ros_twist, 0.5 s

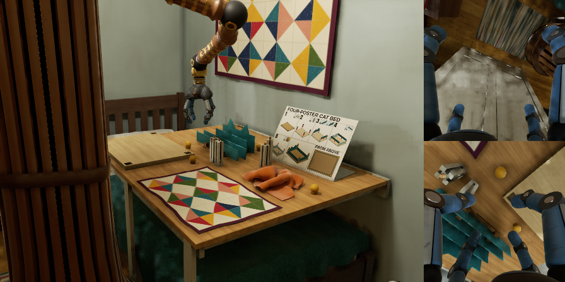R 382 -600 221, 0 0 -100, 92 39 0, 89, tips 0 -57 179, 52 0 179, 0 52 179, -52 0 179. L 664 327 289, 0 0 -100, 0 -100 0, 195, tips 0 110 179, 110 0 179, 0 -110 179, -110 0 179. Base. Camera -1393 -290 645, 94 -20 -29, -20 -98 2

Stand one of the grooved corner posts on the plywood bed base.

right_twist: {linear: {x: -0.021, y: -0.035, z: -0.022}, angular: {x: 0.01, y: 0.00, z: 0.01}}
right_gripper: {position: 0.047}
right_thumb: {thumb_x: 0.000, thumb_y: 0.038, thumb_z: 0.001}
right_index: {index_x: -0.029, index_y: 0.000, index_z: 0.001}
right_middle: {middle_x: 0.000, middle_y: -0.029, middle_z: 0.001}
right_ring: {ring_x: 0.028, ring_y: 0.000, ring_z: 0.001}
left_twist: {linear: {x: 0.000, y: 0.000, z: 0.000}, angular: {x: 0.00, y: 0.00, z: 0.00}}
left_gripper: {position: 0.195}
left_thumb: {thumb_x: 0.000, thumb_y: 0.000, thumb_z: 0.000}
left_index: {index_x: 0.000, index_y: 0.000, index_z: 0.000}
left_middle: {middle_x: 0.000, middle_y: 0.000, middle_z: 0.000}
left_ring: {ring_x: 0.000, ring_y: 0.000, ring_z: 0.000}
cmd_vel: {linear: {x: 0.000, y: 0.000}, angular: {z: 0.000}}
